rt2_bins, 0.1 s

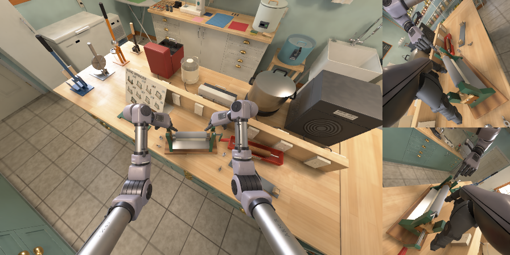R 593 -138 258, 14 4 -99, -1 100 4, 68, tips 15 -11 123, 25 101 126, 5 44 78, -11 40 69, -27 37 65. L 591 144 258, 23 -1 -97, 1 100 -1, 71, tips 15 12 123, 26 -105 125, 5 -43 75, -11 -40 66, -27 -37 60. Base. Head 0 60. Camera 227 0 902, 50 0 -87, 0 -100 0

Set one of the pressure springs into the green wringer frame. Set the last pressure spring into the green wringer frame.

0 128 128 128 128 128 128 72 128 128 128 128 128 128 128 128 127 128 128 127 128 128 127 128 128 128 128 128 128 67 128 128 128 128 128 128 128 128 128 128 128 128 128 128 128 128 128 128 128 128
